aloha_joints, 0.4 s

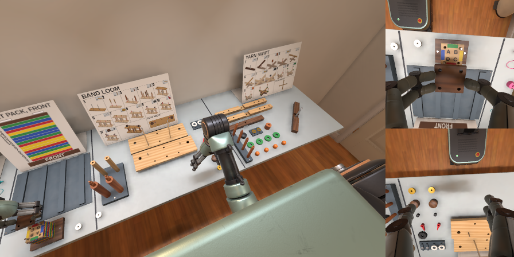R joints -1 -6 116 -6 -115 -93, 393 -216 135, 0 0 -100, 0 100 0, 126, tips 0 -75 146, 12 74 147, -12 74 147. L joints 5 43 91 43 -96 -89, 438 474 126, 0 0 -100, -1 100 0, 46, tips 0 33 130, 12 -31 130, -12 -31 131. Torso joints 887. Base. Camera 121 -26 787, 56 -23 -80, -38 -92 0
[0.086, 0.752, 1.592, 0.753, -1.672, -1.546, 0.37, 0.000, 0.033, 0.130, 0.012, -0.031, 0.130, -0.012, -0.031, 0.131, -0.021, -0.100, 2.033, -0.110, -2.009, -1.620, 1.00, 0.000, -0.075, 0.146, 0.012, 0.074, 0.147, -0.012, 0.074, 0.147, 0.887, 0.000, 0.000, 0.000]

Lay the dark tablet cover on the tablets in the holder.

[0.075, 0.741, 1.583, 0.737, -1.653, -1.566, 0.25, 0.000, 0.028, 0.128, 0.012, -0.028, 0.129, -0.012, -0.027, 0.130, -0.021, -0.100, 2.032, -0.110, -2.009, -1.620, 1.00, 0.000, -0.075, 0.146, 0.012, 0.074, 0.147, -0.012, 0.074, 0.147, 0.887, 0.000, 0.000, 0.000]
